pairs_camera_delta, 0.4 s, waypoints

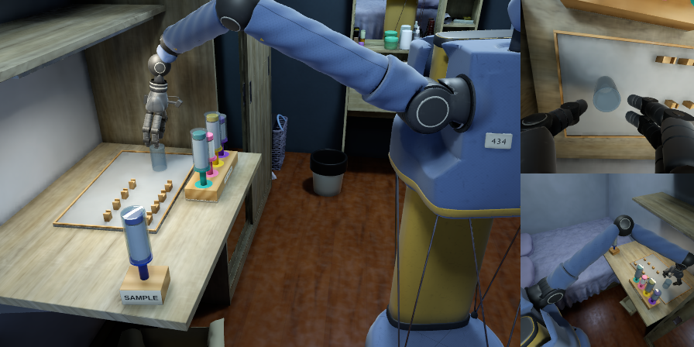R -376 -129 1648, -14 90 42, -11 41 -91, 66, tips 0 -45 177, 15 43 178, -15 43 178. Base. Camera 1658, -2 -88 -48

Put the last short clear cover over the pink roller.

position x=+1 y=+31 z=+17 rotation rx=+0.0 ry=+0.1 rz=+0.0 grip=-14 thumb thumb_x=+0 thumb_y=+8 thumb_z=+0 index index_x=+0 index_y=-8 index_z=+0 middle middle_x=+0 middle_y=-8 middle_z=+0 | base forward=+0 left=+0 turn_left=+0.0
